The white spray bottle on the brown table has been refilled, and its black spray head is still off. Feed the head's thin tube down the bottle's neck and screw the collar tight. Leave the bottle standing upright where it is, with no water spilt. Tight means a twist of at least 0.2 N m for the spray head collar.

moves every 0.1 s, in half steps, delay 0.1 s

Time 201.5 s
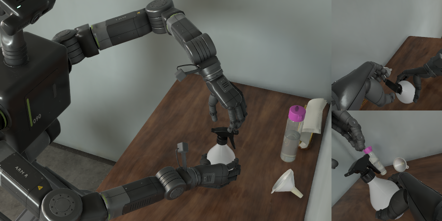C539 R530731471529539587595500468080t515500625i521594626m504594625r487592622l473592608e425700401 L531694471500600500424500565045t515483624i521423625m504424625r488423622l472421610e488653563

L497498497500396500500
L497498497500394500500e497472413
L498498499500390500500
L498496499500392500500
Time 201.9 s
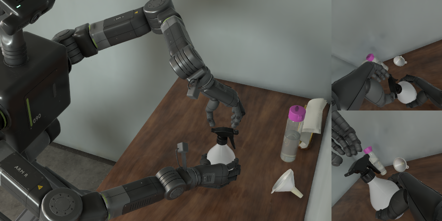C539 R530731471529539587595500468080t515500625i521594626m504594625r487592622l473592608e425699401 L531694471500600499400500497045t515483624i521423625m504424625r488423622l472421610e487646551

L496504499502392501500e488502389
L495510497503392503500
L493522498501398502500
L494540500501410502500e481534408
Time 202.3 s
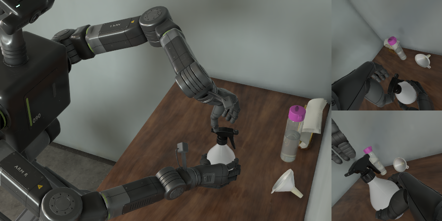C539 R530731471529539587595500468080t515500625i521594626m504594625r487592622l473592608e425699401 L531694471501600500430500429045t515483624i521423625m504424625r488423622l472421610e485646530

L496550501501434502500e483530428
L498550501500462500500e491530457
L498544501500482500500e498530478
L496534501
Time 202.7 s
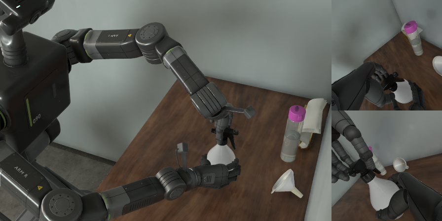C539 R530731470529539587595500468080t515500625i521594626m504594625r487592622l473592608e425699401 L531705471500600500463500407045t515483624i521423625m504424625r488423622l472421610e482652516

L496518501500498500500
Rt501532499i499483501r501495500
hold
L498498501
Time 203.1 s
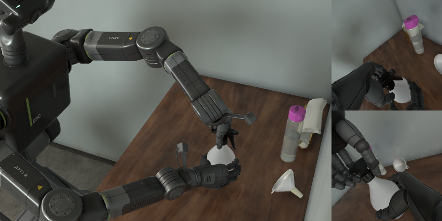C539 R530731471529539587595500468080t515500625i521594626m504594625r487592622l473592608e425699401 L530708471500600500465500406045t515483624i521423625m504424625r488423622l472421610e483655515

hold
Lt500497500i500502500m500503500r500503500l500501500
Lt500495500i500505500m500505500r500505500l500503500
L499498502500502500500t500495500r500505500
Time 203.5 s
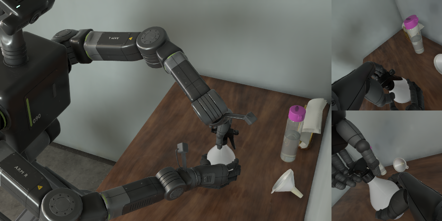C539 R530731471529539587595500468080t515500625i521594626m504594625r487592622l473592608e425699401 L531709470500600500465500406042t515482624i521424625m504425625r488424622l472421610e483655515

L499498502500504500500t500496500i500505500m500505500r500506500l500504500
L499498502500504500500t500496500i500504500m500505500r500506500l500504500
L496496501500504500500t500496500i500504500m500505500r500506500
L496496501500504500500t500496500i500505500m500505500r500506500l500504500
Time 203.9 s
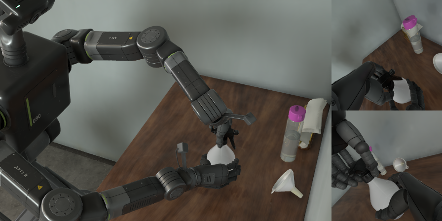C539 R530731471529539587595500468080t515499625i521594626m504594625r487592622l473592608e425699401 L531709471500600500463500407031t515476624i521430625m504431625r488432622l472426610e483655516

L498498501500504500500t500496500i499500500m499500500r500506500l500505500
L498498501500508500500t500493498i499503499m500502499r500503500l500508500
L496498501500524500500t502478493i499511497m500506498
L496498501500546500500t504466486i500520494m501511496
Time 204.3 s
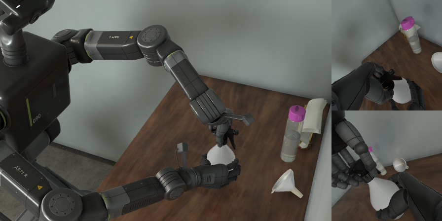C539 R530731471529539587595500468080t515499625i521594626m504594625r487592622l473592608e425699401 L531709471500600500458500409028t515474624i521431625m504432625r488437622l472433610e483654517

L499498502499574498500t503464484i500522492m501512495e516474568
L499496502500594500500t503464484i499523492m501513495r500501500l501501500
L497496503500606500500i498523492
L497498503498608501500e512488605
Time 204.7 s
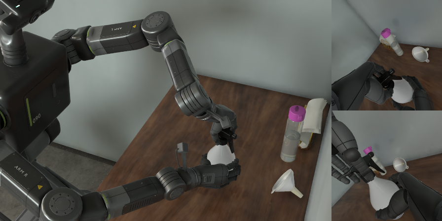C539 R530731471529539587595500468080t516500625i521594626m504594626r487592622l473592608e425699401 L530709471500600501417500445024t516471624i521431625m504432625r488438622l472436610e486650530

L499498502498608501500
L499496502500608500500
L498498501500610500500e502522591
L499498502498608501500
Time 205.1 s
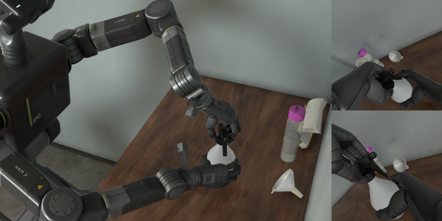C539 R531731471529539587595500468080t516499625i521594626m504594626r487592622l473592608e425699401 L530709471500600501402500518024t516471624i521431625m504432625r488438622l473436610e488649550

L501496502498600501500
L501496502498592501500
L500496500498588501500e502536522
L500496500498586501500t502465484m501514495
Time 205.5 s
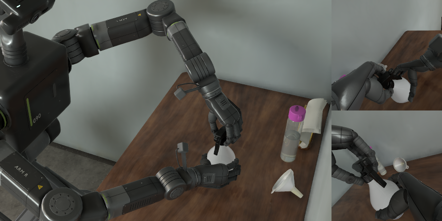C539 R531731471529539587595500468080t516499625i521594626m504594626r487592622l473592608e425699401 L530709471500600501436499577024t516471624i521431625m504432625r488438622l473436610e488655563

L501496498498584501500e510554485
Rt499532498 L499496498498580501500
L498498499500576500500
L498498499499566498500
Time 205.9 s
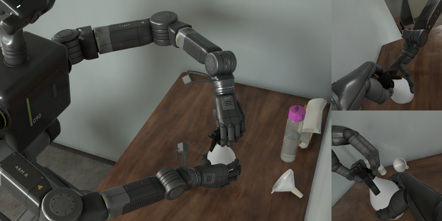C539 R531731471529539587595500468080t516499625i521594626m504594626r487592622l473592608e425699401 L531709471499600500488500599024t517471624i520431625m504432625r488438622l473436610e490664562

L498498499499552498500
L496498499500532500500t498465485i500524492
hold
Lt495465484m501512495
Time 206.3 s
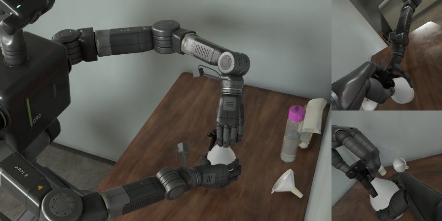C539 R531731470530539587595500468080t515499624i521593626m504594625r488591622l473592608e425700401 L531709471500600499519501598024t520471624i519431625m504434625r488438622l473436610e491668555

hold
Lt494466484i501525491
R496496501500500500500
hold
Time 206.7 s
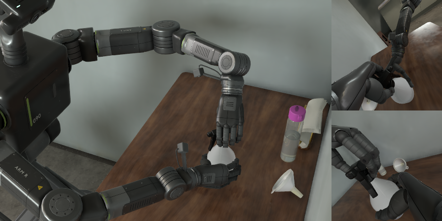C539 R531731470530539587595500468080t515499624i521593626m504594625r488591622l473592608e425700401 L531709471499600499519501598024t519471624i521431626m504434625r488438622l473436610e491668554

hold
Lt494466485i498524492
Rt499532499i499485501m500493500l500498501 Lt496467486i498523492
Rt499515501i499493501m500497500r500498500l500500501 L496496499t496484495i499511497m500506498
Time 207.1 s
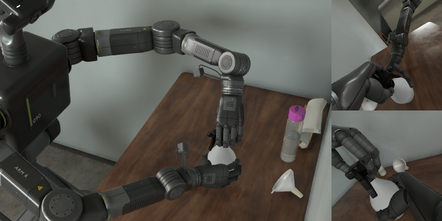C539 R531731470530539587594499467080t515498624i521593626m504593625r488591622l473592608e425700401 L531709471499600499519501598024t518471624i521431625m504433625r488438622l473436610e491668554

Rt500499500i501500500m500500501r500501500 Lt501500500i501500500m500501500
Ri500501500m500501500l500502499 L496494501t500501500i501499500m500499500r500499500l500499500
Rt500499500i500501500m500502500r500502500l500503499 Lt500501500i501499500m501498500r500498500l500498500
R492496502t500500501i500502500m500502499r500503500l500505498 L498488501t499501500i500498500m501497500r500497500l500497500
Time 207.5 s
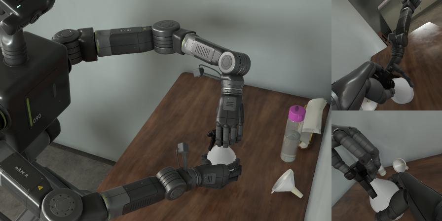C539 R531731470530539587595499468085t515495624i521595626m504595626r487592622l473590609e425700401 L531709471499600500520500598028t520474624i522429626m503432626r488438622l473435610e491668554

Rt500498501i500503501m500503500r500504500l500506498 L498482499t499502500i500497500m500497500r500496500l500496500
R491494498t500493499i500508499m500509500r500509500l500508496 L498468499t498510500i500492500m500491500r500486500l500488500
R489492493t500492498i500508498m500510500r500512500l499512494 L496454499t497516500i500487500m500487500r500487500l500485500
R485486479i499507497e487500483 L497442503500498500500t497518500i499484500m500484500r500482500l500480499
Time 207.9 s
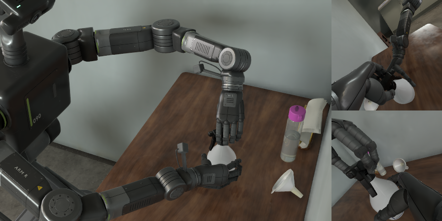C539 R531731470530539587595500468096t515490624i521602625m504602626r487600622l473597606e425700401 L531704471499600500520500598040t518479624i522424626m504425626r488428622l473427610e491667554

R481480466t500499500l499505497e480500475 L498438507498496499500i499489500r500486500
R478476454i500504499 L500442521494490500500i499496500
R477472451500498500500i501502499 L501446539487480500500
R478468446l500499501 L503452560483472499500
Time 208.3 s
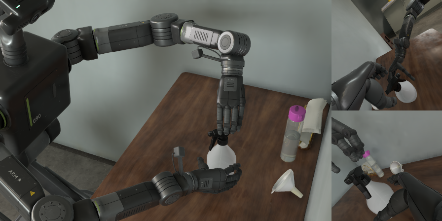C539 R528728462530539587595500468096t515487623i521605624m504607625r487607622l472604602e421699396 L531693474500600497515503599068t516494624i521411626m504412626r488412622l473410609e490662556

R477464442l500500501 L503454574479466500500e478498601
R473460439 L502458577477464501500e470500603
R474460441 L503462572477466501500
R478464448 L503468558481472499500
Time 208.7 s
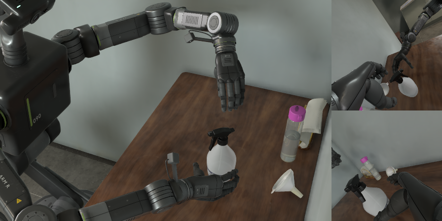C539 R523721450529539587595500468096t515488623i521606624m504607625r487607622l472603603e414698388 L532684488503598482491518598068t515494624i521411626m504412626r488412622l473410609e486662576

R485476465 L501478539487480500500
R492484479 L498488521494488500500
hold
hold
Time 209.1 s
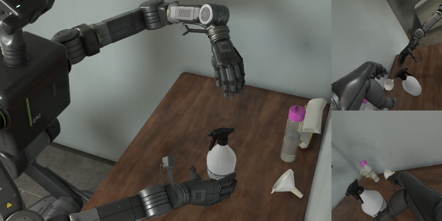C539 R521716444529539587595500468096t515488623i521606624m504607625r487607622l472603603e409697384 L533680495506597474479526594068t515494624i521411626m504412626r488412622l473410609e480663587

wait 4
L497498497
R498498499
hold
hold
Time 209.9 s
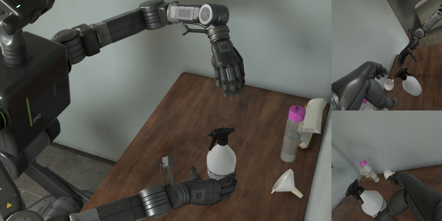C539 R521716444529539587595500469096t515488623i521606624m504607625r487607622l472602603e409697384 L533680495506597475479526594068t515494624i521411626m504412626r488412622l473410609e480663587

hold
hold
hold
hold
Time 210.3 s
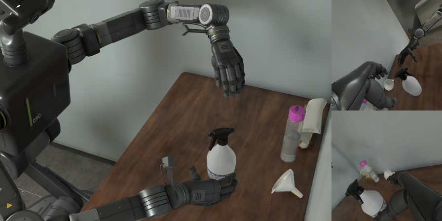C539 R521716444529539587595500468096t515488623i521606624m504607625r487607622l472603603e409697384 L533680495506597475479526594068t515494624i521411626m504412626r488412622l473410609e480663587

hold
hold
hold
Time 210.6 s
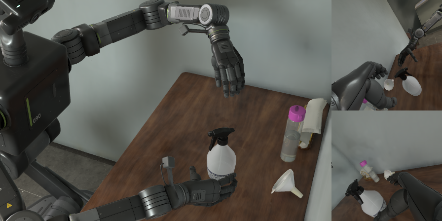C539 R521716444529539587595500468096t515488623i521606624m504607625r487607622l472603603e409697384 L533680495506597475479526594068t515494624i521411626m504412626r488412622l473410609e480663587

hold
hold
hold
hold
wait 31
done
